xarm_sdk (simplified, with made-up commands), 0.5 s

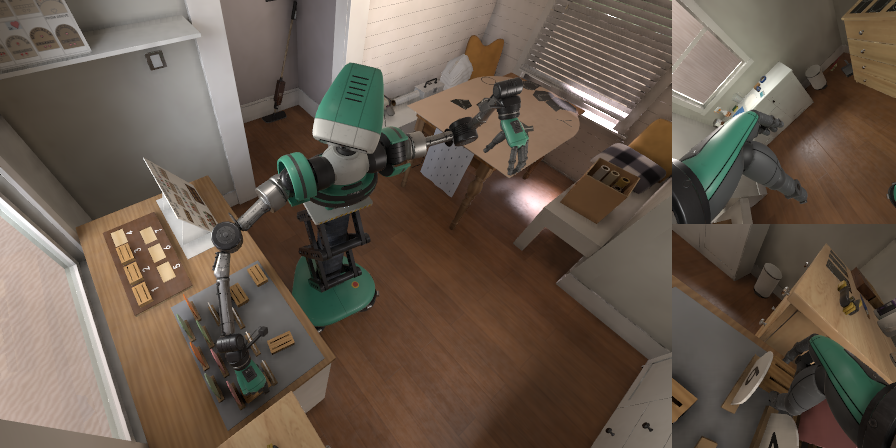R 504 -556 56, 0 0 -100, 98 19 0, 29, tips 15 16 124, 16 76 125, 6 44 64, -10 41 57, -22 42 52. L 343 392 591, 0 0 -100, -100 0 0, 96, tips 15 12 123, 21 -106 124, 4 -106 125, -13 -107 122, -28 -104 102. Base. Camera 799 -504 1268, -52 33 -79, 46 89 6
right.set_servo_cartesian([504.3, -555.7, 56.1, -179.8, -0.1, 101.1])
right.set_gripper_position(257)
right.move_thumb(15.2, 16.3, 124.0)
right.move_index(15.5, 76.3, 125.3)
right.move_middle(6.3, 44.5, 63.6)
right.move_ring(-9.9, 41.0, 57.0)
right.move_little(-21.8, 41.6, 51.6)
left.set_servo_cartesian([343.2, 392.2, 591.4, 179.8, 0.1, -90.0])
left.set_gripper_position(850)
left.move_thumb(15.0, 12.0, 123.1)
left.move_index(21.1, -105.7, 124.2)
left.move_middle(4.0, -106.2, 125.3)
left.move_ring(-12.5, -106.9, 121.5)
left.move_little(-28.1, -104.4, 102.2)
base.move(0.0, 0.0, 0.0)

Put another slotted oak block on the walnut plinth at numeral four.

right.set_servo_cartesian([504.5, -557.0, 168.3, -179.6, 0.3, 100.8])
right.set_gripper_position(124)
right.move_thumb(16.0, 27.6, 122.6)
right.move_index(16.5, 64.9, 123.8)
right.move_middle(6.3, 44.4, 63.6)
right.move_ring(-9.9, 42.1, 55.9)
right.move_little(-21.5, 41.5, 51.6)
left.set_servo_cartesian([342.7, 392.5, 591.4, 179.8, 0.1, -90.0])
base.move(0.1, 0.0, 0.0)
